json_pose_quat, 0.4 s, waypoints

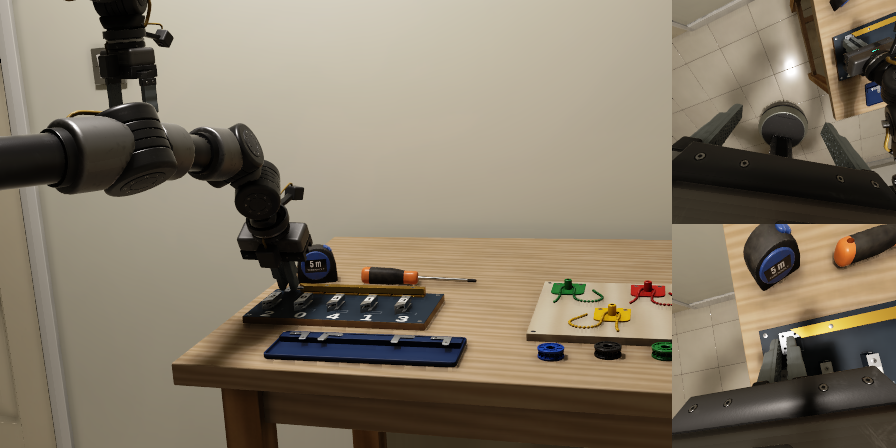R 783 -38 35, 40 28 -87, 54 -84 -2, 9. L 618 135 323, 0 0 -100, 0 -100 0, 110. Camera -90 -1304 476, 60 77 -22, 78 -63 -7
{"right": {"position": [0.783, -0.038, 0.035], "rotation": [0.081, -0.929, -0.273, -0.239], "gripper": 0.009}, "left": {"position": [0.618, 0.135, 0.323], "rotation": [0.000, 1.000, 0.000, 0.000], "gripper": 0.110}}

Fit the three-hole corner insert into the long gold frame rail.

{"right": {"position": [0.792, -0.051, 0.036], "rotation": [0.081, -0.925, -0.273, -0.250], "gripper": 0.007}, "left": {"position": [0.618, 0.134, 0.323]}}
